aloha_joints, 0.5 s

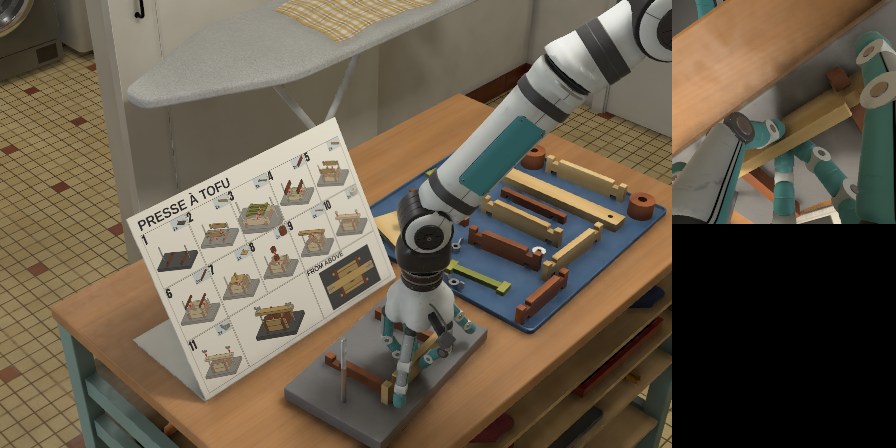R joints -38 59 83 0 38 41, 534 374 57, 0 0 -100, 100 -5 0, 9, tips 0 -13 146, 90 -29 145, 7 10 145, -7 10 145, -99 -33 140. Torso joints 888. Base. Camera 15 1333 1086, 46 -67 -59, -82 -57 -1
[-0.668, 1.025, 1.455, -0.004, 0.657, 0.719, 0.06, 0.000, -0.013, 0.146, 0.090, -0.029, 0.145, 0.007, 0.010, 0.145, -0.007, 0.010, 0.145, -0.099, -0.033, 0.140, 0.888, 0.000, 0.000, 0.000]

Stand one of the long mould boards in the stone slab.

[-0.669, 1.017, 1.463, -0.003, 0.658, 0.720, 0.12, 0.000, -0.018, 0.145, 0.089, -0.029, 0.145, 0.010, 0.015, 0.144, -0.011, 0.015, 0.145, -0.099, -0.032, 0.141, 0.888, 0.000, 0.000, 0.000]
